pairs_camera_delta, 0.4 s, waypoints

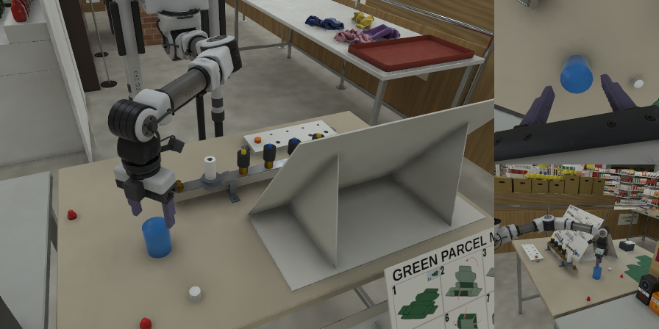R -196 105 734, -1 80 60, 91 26 -33, 74. Base. Camera 1482, 2 -80 -60

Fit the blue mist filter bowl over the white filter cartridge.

position x=-2 y=+46 z=+34 rotation rx=-0.2 ry=+0.1 rz=+0.0 | base forward=+0 left=+0 turn_left=+0.0
